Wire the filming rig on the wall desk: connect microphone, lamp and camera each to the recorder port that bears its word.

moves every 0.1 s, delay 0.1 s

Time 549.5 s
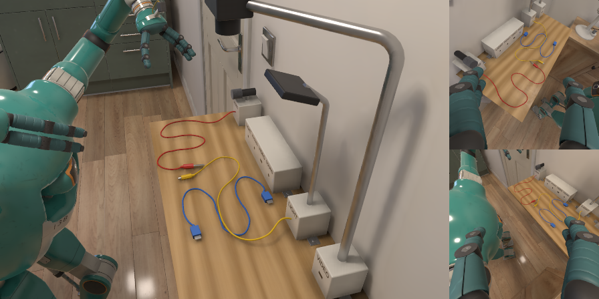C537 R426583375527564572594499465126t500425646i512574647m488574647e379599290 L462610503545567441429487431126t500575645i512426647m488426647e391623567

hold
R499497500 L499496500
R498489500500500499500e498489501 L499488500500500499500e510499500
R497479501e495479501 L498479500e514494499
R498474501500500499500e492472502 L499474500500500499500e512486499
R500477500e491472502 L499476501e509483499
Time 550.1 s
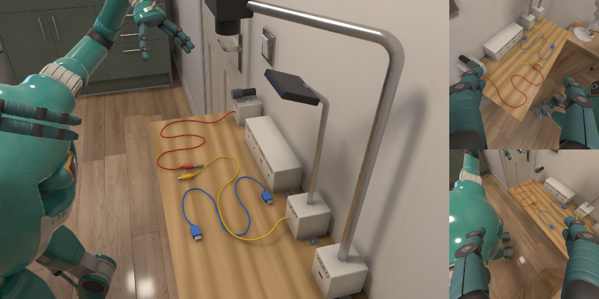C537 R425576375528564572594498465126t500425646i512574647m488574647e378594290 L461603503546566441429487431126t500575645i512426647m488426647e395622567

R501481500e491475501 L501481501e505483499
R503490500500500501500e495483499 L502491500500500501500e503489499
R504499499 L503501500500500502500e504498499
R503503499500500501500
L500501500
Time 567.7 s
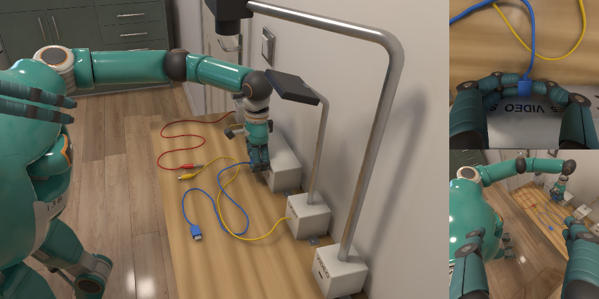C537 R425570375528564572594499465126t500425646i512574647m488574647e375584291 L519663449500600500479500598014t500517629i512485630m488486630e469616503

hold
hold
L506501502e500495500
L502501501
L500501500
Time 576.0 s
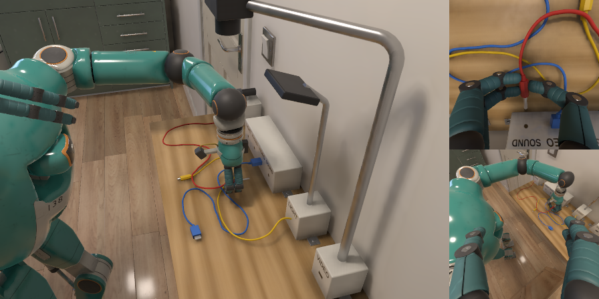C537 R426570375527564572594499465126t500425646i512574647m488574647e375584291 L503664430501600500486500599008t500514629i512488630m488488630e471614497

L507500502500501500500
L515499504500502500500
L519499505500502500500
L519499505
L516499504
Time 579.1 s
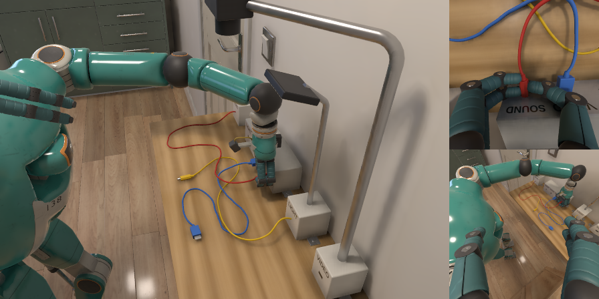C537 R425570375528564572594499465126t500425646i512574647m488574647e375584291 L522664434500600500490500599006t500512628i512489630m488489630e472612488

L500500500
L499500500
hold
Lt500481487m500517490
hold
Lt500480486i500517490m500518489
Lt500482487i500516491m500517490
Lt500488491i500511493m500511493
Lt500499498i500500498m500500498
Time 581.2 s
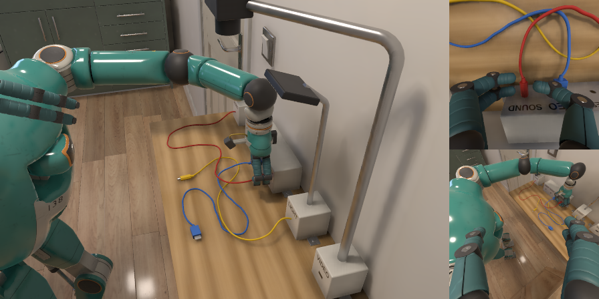C537 R426570375527564572594499465126t500425646i512574647m488574647e375584291 L519659434501600500490500599024t500522629i512480630m488480631e471611492

L470482502498526489500
L472486503498533486500t500499500
L473491504500536484500
L474494504503537484500
L476497504505538485500
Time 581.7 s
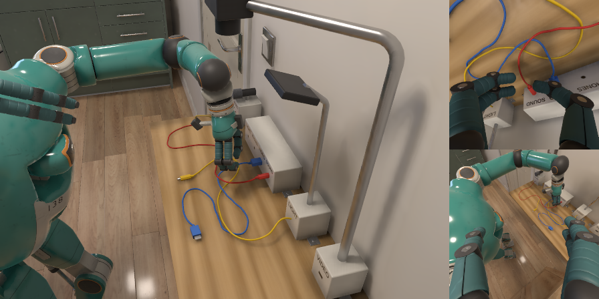C537 R426570375527564572594499465126t500425646i512574647m488574647e375584291 L504650435522597491539499592024t500521630i512480630m488480631e468608510

L477498505507538486500
L478499505510538488500e491491519
L480500505512538490500e493492513
L481501505514538492500e494493511
L481504505515539494500
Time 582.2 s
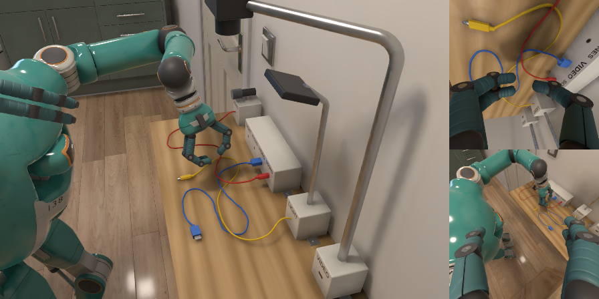C537 R426570375527564572594499465126t500425646i512574647m488574647e375584291 L492648437536592483587473542024t500521630i512480630m488480631e463605521

L482503504516540497500
L483505505517539500500
L485506505517538502500
L486507504516539505500
L487508504515539508500
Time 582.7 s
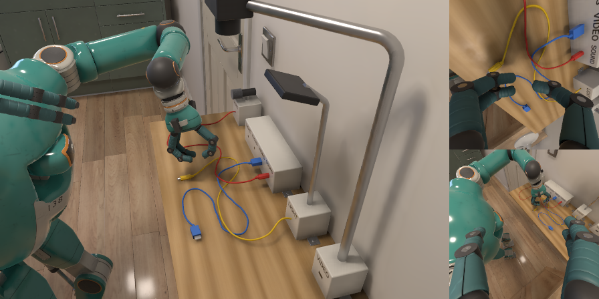C537 R426570375527564572594499465126t500425646i512574647m488574647e375584291 L482651440529595486588468466024t500521630i512480630m488480631e462602523

L488509504514538510500
L489511503512535511500
L491512502509530511500
L494512502506522508500
L497511501503515505500
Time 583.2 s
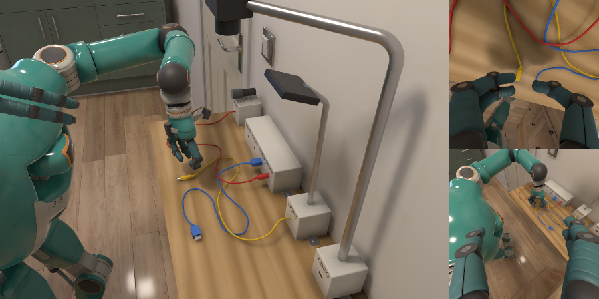C537 R426570375527564572594499465126t500425646i512574647m488574647e375584291 L476656442505600497549495413024t500521630i512480630m488480631e464604519

L499507500501507503500
hold
hold
hold
L500505501500501499500
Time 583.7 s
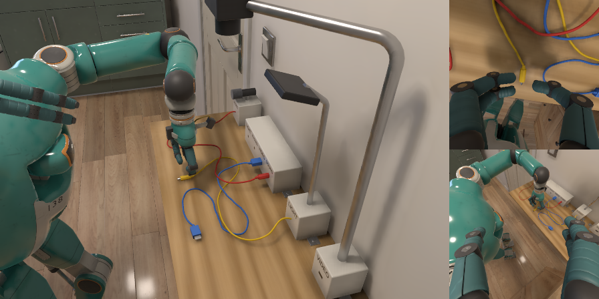C537 R426570375527564572594499465126t500425646i512574647m488574647e375584291 L474659443500600500537500407024t500521630i512480630m488480631e465606517

L499510501500503499500
L499515501501504500500
L499518500501505500500e501506499
L499520500
L500519500
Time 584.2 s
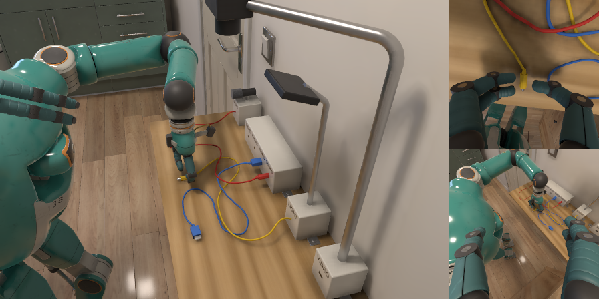C537 R426570375527564572594499465126t500425646i512574647m488574647e375584291 L474666443500600501531500405024t500521630i512480630m488480631e465608517

L500514500
L500509500
hold
Lm500500501
Lt500501501
L500505501
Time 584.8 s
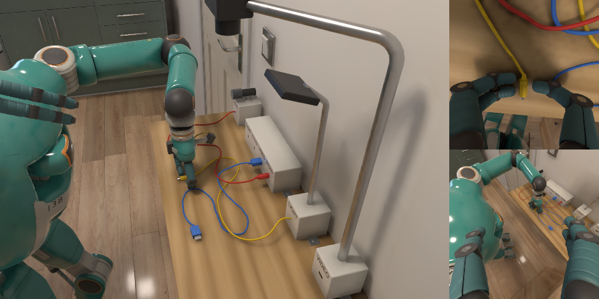C537 R426570375527564572594499465126t500425646i512574647m488574647e375584291 L474670443501600500531500405023t500521629i512480630m488480630e465611517

Lt500497501i500503501m500503501
L500504500t500496501i500504501m500504501
L500503500
Lt500497501i500504501m500504501
L500503501t500497501i500504501m500504501
Lt500497500i500505500m500504500
Lt500497500i500505500m500504500
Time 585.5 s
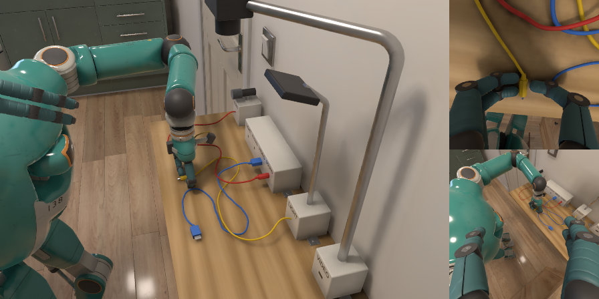C537 R426570375527564572594499465126t500425646i512574647m488574647e375584291 L474670443501600500531500405014t500516629i512485630m488485630e465611517

Lt500497500i500505500m500504500
Lt500502501i500499501m500501501
Lt500499499i500501500m500501500
Lt500497498i500502499m500502499
L500501501t500493496i500505497m500505497
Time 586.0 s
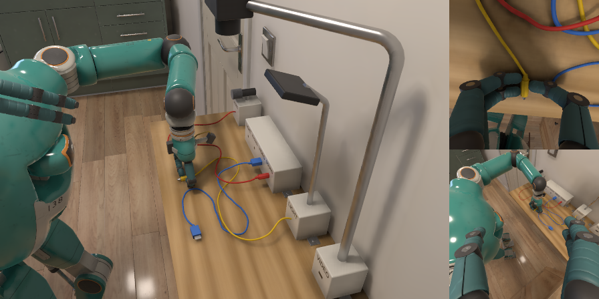C537 R426570375527564572594499465126t500425646i512574647m488574647e375584291 L474670443501600500531500405010t500515629i512489630m488488630e465611517

L500491502499497499500t500487492i500510494m500510495
L501480504498493498500t500481487i500515491m500515491
L503477507496483494500t500484489m500513492
L504480509494473490500t500486492i500513493m500512494
L505484511491467489500t500488493i500512494m500511495
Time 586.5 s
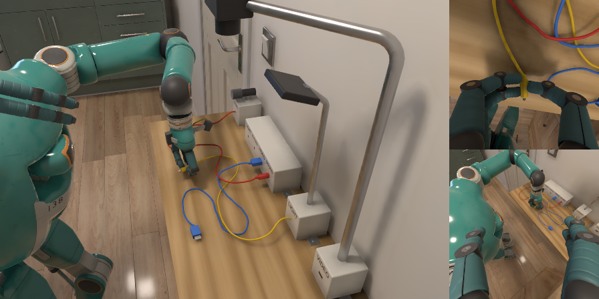C537 R426570375527564572594499465126t500425646i512574647m488574647e375584291 L475663445507600497548494412005t500512627i512489629m488489629e463608521

L506487512489464489500t500487493
L506490512487463490500t500487492i500513493m500512494
L507492512486462492500t500485490i500515492m500514492
L508494513486462494500t500483489i500517491m500516491e487496517
L508496513486462496500t500481487i500518490m500517490
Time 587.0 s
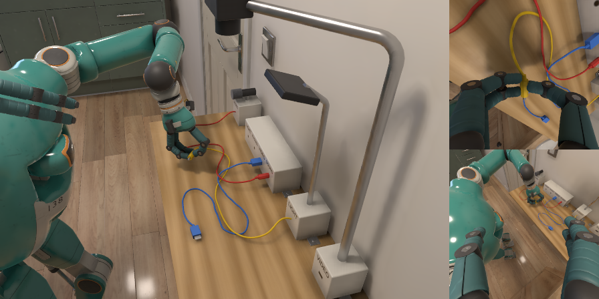C537 R426570375527564572594499465126t500425646i512574647m488574647e375584291 L479657451531594488588467466005t500512628i512490630m488489630e456605532

L508496513485462499500i500518489
L509497513485462501500t500482488i500517490m500516491
L510498513486463503500i500517489m500516490
L511499513487462505500t500484490i500515491m500514492
L512499514487462507500t500486492i500513493m500512494
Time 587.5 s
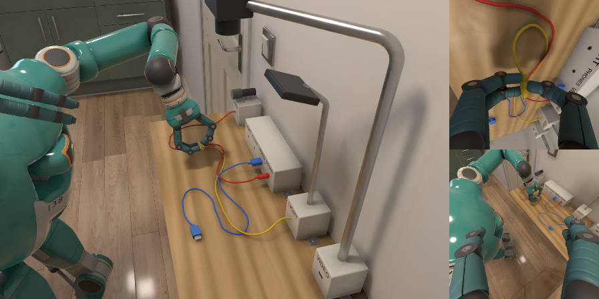C537 R426570375527564572594499465126t500425646i512574647m488574647e375584291 L484655459539592489586468540005t500512628i512490630m488490630e451605539

L512500514488462508500m500512493
L512501514490463510500
L513502513491463512500
L515503513493463513500e505500495
L516504514495463515500e506500494
